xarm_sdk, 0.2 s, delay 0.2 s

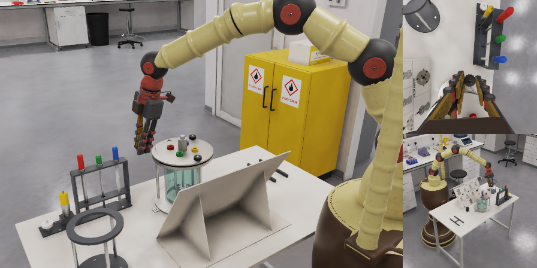R 642 439 269, 18 13 -98, 98 10 19, 24. Base. Camera -375 920 810, 74 -53 -41, -58 -82 1
arm.set_servo_cartesian([641.8, 439.0, 269.2, 169.0, -6.4, 96.9])
arm.set_gripper_position(156)
base.move(0.0, 0.0, 0.0)

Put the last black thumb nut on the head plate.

arm.set_servo_cartesian([654.0, 420.1, 285.1, 173.6, -0.6, 119.5])
arm.set_gripper_position(8)
base.move(0.0, -0.1, 0.0)
